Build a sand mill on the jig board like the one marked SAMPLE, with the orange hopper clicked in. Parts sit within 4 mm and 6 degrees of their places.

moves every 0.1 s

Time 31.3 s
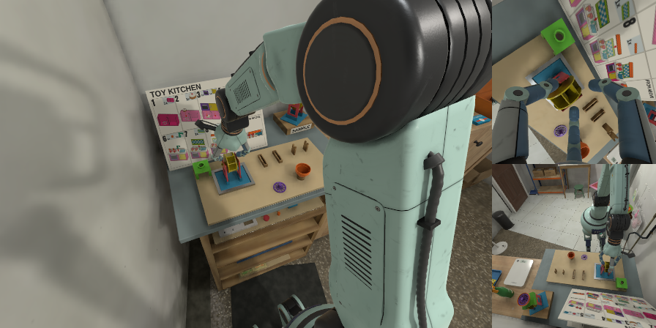C546 R484616383485592537568482571060t500461647i532519647m467519647e526513294

R472486513i507504500
R462496517500499499500
R457505519
R459516517501499500500
R463524515502498500500
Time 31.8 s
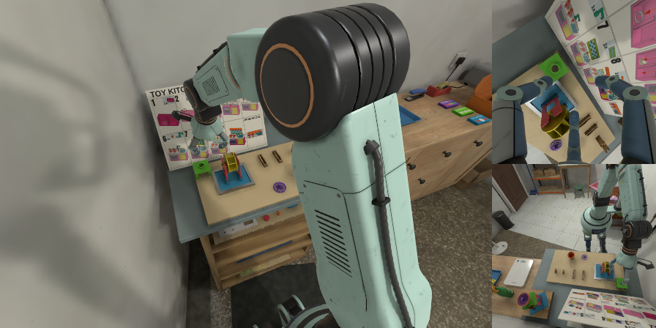C546 R465616391486592537567481572074t500455647i539522647m461523646e517520303

R471531512
R480535509
R489531505501499501500
R496523502
R499512500
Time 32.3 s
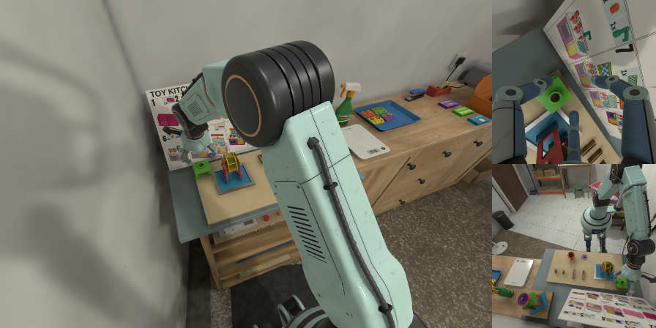C546 R455631396485591538565480573074t500455647i539522647m461523646e508529312

hold
hold
hold
R500506500
R500513500
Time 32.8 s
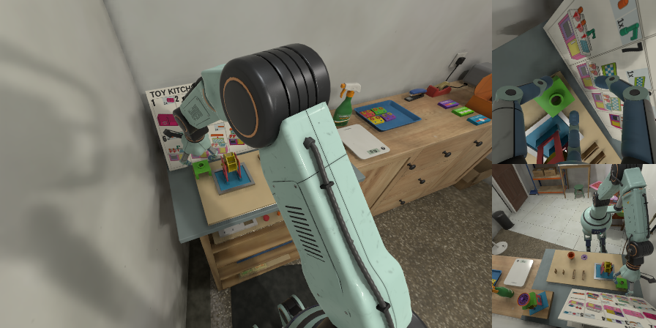C546 R455634396485591538565480573074t500455647i539522647m461523646e508530312

R500516501
R500515501
R500512500
R500508499
R500503500
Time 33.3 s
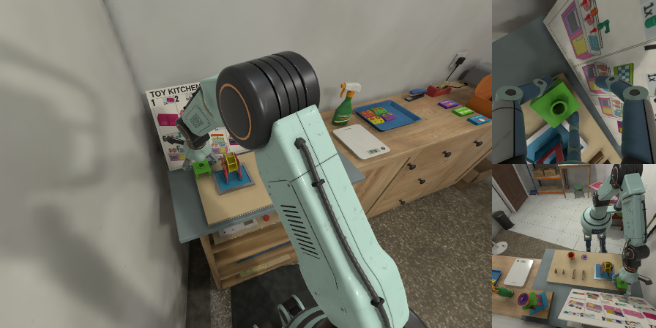C546 R455640396485591538565480573074t500455647i539522647m461523646e506533315

hold
hold
hold
Rt500512500i490494500m510494500
Rt500504500i495498500m504497500
Rt500503500m503498500
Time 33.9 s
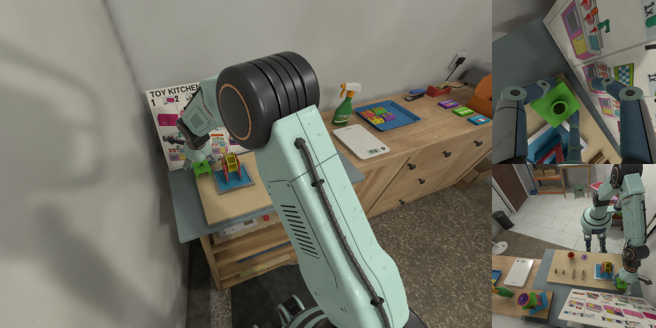C546 R455640396485591538565480573065t500459647i534519647m465521647e506533315

Ri495498500m499500500
Rt500507499i494496499m506496499
Rt500512497i488493497m513492497
Rt500516496i485491494m519488494
Rt500514496
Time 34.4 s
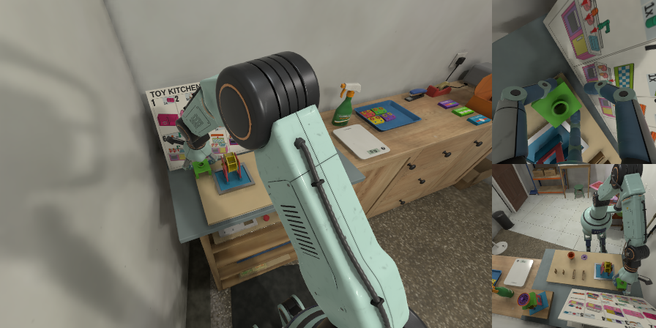C546 R455640396485591538565480573051t500462646i520512643m467522646e506533315

Rt500515496i492495497m517486494
R501500500500499499500i497498500m516485495
hold
hold
R501490500
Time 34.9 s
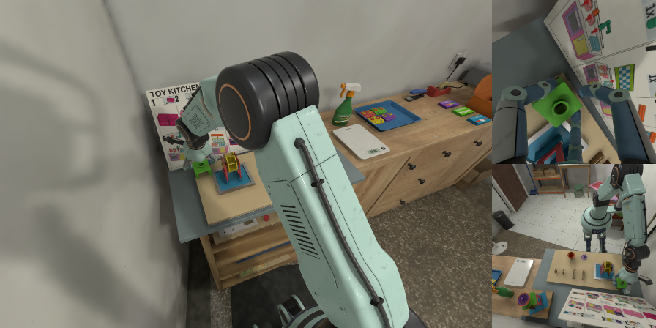C546 R455640396485591538565480573047t500462646i515509642m468523646e506533315

R502477500
R503464500500500500500t500515496m515484494
R505456499
R509452498m512481495
R514452496
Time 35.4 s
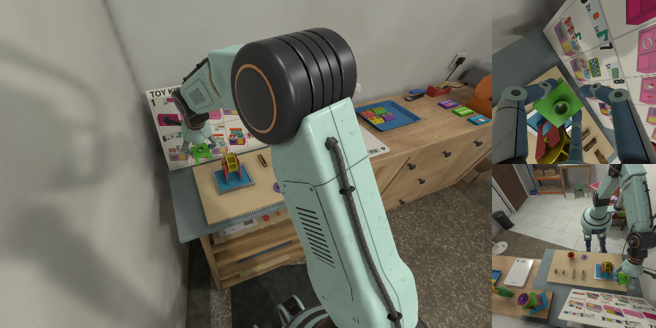C546 R458618395485591538565480573046t500463646i515509642m470524646e512525308

R520456494t500514497i501501500m511481495
R527460492
R535470490499501500500
R540483488
R539501489m511481495
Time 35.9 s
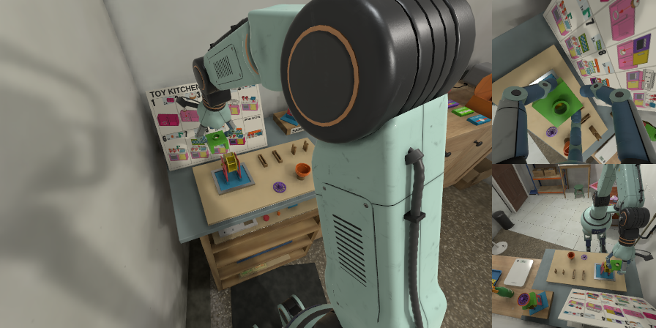C546 R474603390485591538566481573047t500462647i516510642m469523646e523515296

R534516490500501499500
R520522494
R508520498
R502512500
hold
